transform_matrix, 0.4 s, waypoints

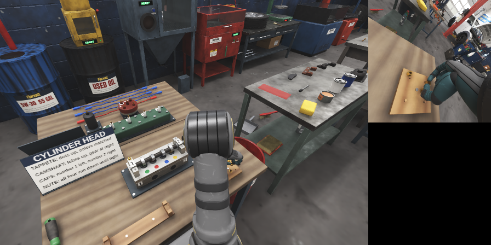R 293 -321 42, 1 0 -100, -47 -88 0, 3, tips 15 27 91, 15 48 92, 6 37 55. Base. Camera 10 112 696, 64 -41 -65, -54 -84 0
matrix: 0.884 -0.467 0.006 0.293 -0.467 -0.884 -0.004 -0.321 0.007 0.001 -1.000 0.042; gripper: 0.003; thumb: 0.015 0.027 0.091; index: 0.015 0.048 0.092; middle: 0.006 0.037 0.055
base: 0.000 0.000 0.000

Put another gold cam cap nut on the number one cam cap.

matrix: 0.980 -0.200 0.004 0.353 -0.200 -0.980 -0.005 -0.180 0.005 0.004 -1.000 0.089; gripper: 0.000; thumb: 0.015 0.032 0.089; index: 0.016 0.043 0.090; middle: 0.005 0.037 0.055
